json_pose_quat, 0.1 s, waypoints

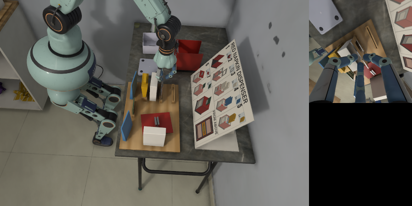R 412 -161 148, 0 1 -100, 51 -86 -1, 16, tips 0 -16 147, 14 8 147, -14 8 147. Base. Camera 373 -838 901, 1 57 -82, 100 5 4
{"arm": {"position": [0.412, -0.161, 0.148], "rotation": [0.003, -0.965, -0.264, 0.000], "gripper": 0.016, "thumb": [0.000, -0.016, 0.147], "index": [0.014, 0.008, 0.147], "middle": [-0.014, 0.008, 0.147]}, "base": [0.000, 0.000, 0.000]}

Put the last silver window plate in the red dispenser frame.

{"arm": {"position": [0.412, -0.161, 0.133], "rotation": [0.003, -0.964, -0.267, 0.000], "gripper": 0.017, "thumb": [0.000, -0.017, 0.146], "index": [0.013, 0.009, 0.146], "middle": [-0.014, 0.009, 0.146]}}
